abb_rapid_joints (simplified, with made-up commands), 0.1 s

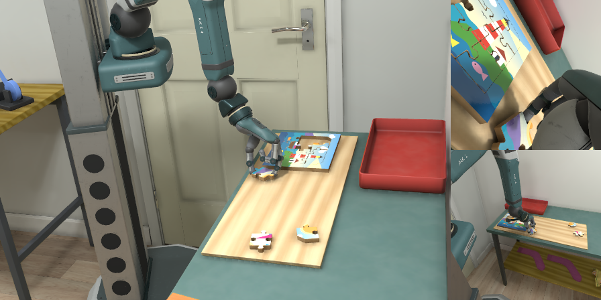R joints 47 49 126 -36 -28, 384 -349 28, -12 -29 -95, 91 -42 1, 29, tips 15 15 125, 15 76 125, 6 43 71. Torso joints 701. Camera 304 -1659 699, -1 91 -42, 99 -4 -10
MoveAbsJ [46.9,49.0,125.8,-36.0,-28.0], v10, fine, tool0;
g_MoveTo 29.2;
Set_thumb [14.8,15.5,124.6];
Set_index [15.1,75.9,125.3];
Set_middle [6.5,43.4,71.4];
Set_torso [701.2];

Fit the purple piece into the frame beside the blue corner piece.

MoveAbsJ [46.7,46.6,126.9,-34.8,-27.9], v100, fine, tool0;
g_MoveTo 14.3;
Set_thumb [14.9,19.7,123.5];
Set_index [15.4,72.2,124.7];
Set_middle [6.5,43.4,69.4];
